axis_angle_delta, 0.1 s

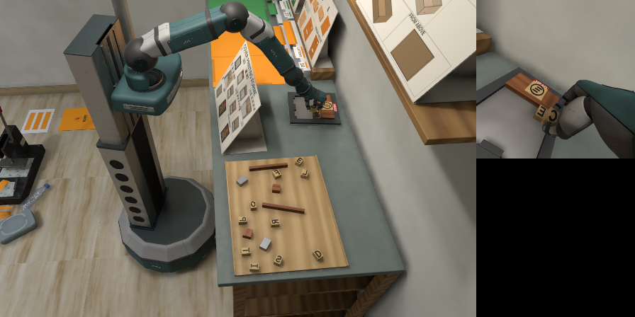R 698 234 74, -2 18 -98, 100 8 0, 15, tips 15 25 125, 15 66 126, 7 44 66. Base. Camera 556 -1000 1172, -10 63 -77, 99 16 0

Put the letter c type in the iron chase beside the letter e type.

position: -0.1 4.0 -0.3; rotation: 0.18 -0.06 0.98 2.5; gripper: 0.0; thumb: 0.1 0.8 -0.2; index: 0.1 -0.6 -0.2; middle: 0.0 0.0 0.1
base: 0.0 0.0 0.0
